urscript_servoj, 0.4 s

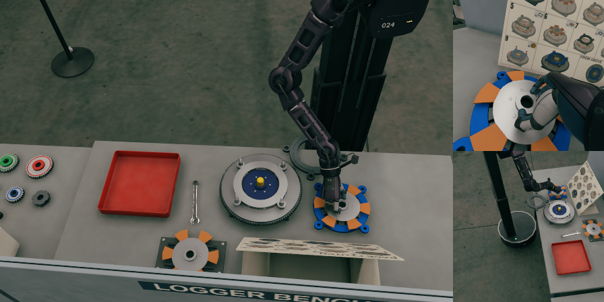R joints 6 35 -45 79 -13 -29 105, 437 -199 877, 22 38 -90, 87 -50 0, 23, tips 16 16 93, 13 64 92, 5 38 53, -9 36 47, -18 35 42. Torso joints 929. Base. Camera 1069 -588 2170, -58 3 -81, 15 99 -7
servoj([0.0962, 0.6189, -0.7795, 1.3801, -0.2328, -0.5132, 1.8276])
rq_move(183)
set_thumb([0.016, 0.016, 0.093])
set_index([0.013, 0.064, 0.092])
set_middle([0.005, 0.038, 0.053])
set_ring([-0.009, 0.036, 0.047])
set_little([-0.018, 0.035, 0.042])
set_torso([0.929])
set_base([0.000, 0.000, 0.0000])

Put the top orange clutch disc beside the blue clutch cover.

servoj([0.0954, 0.5995, -0.7706, 1.3429, -0.2524, -0.4892, 1.8310])
rq_move(230)
set_thumb([0.017, 0.043, 0.077])
set_index([0.018, 0.038, 0.078])
set_base([0.000, 0.000, -0.0004])
